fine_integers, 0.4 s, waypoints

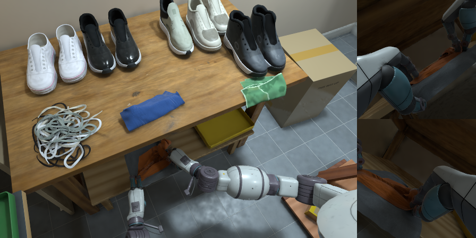R 812 146 386, 54 16 -83, 80 23 56, 0, tips 18 47 153, 31 60 154, 5 63 154. L 757 339 361, 72 -18 -67, -65 16 -74, 58, tips 21 -19 153, 30 -99 154, 6 -96 154. Base. Camera 342 345 1495, 50 -25 -83, -43 -90 1
81199,14569,38635,16286,21654,6639,0,1767,4714,15334,3069,5974,15395,537,6276,15443,75734,33904,36143,-15323,19650,-8726,5823,2143,-1889,15312,3002,-9897,15364,597,-9608,15427,0,0,0

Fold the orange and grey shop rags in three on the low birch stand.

81259,14484,38333,16284,21641,6616,40,2273,6531,14686,2921,4932,14944,600,5792,15214,75505,33981,35500,-14958,19199,-9250,5618,2165,-1910,15335,2998,-9634,15375,602,-9622,15422,-9,3,2
